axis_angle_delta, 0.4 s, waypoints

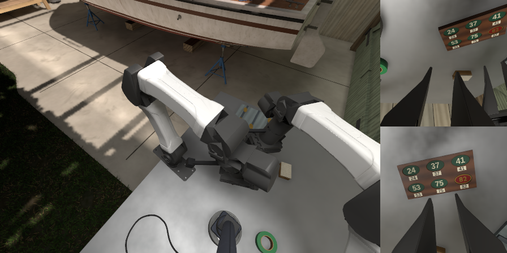R 229 96 102, -13 11 -99, 60 80 1, 30. L 117 82 134, 36 -28 -89, 88 42 22, 30. Camera -106 50 636, 43 40 -81, 68 -73 0

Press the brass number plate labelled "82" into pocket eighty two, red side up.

done
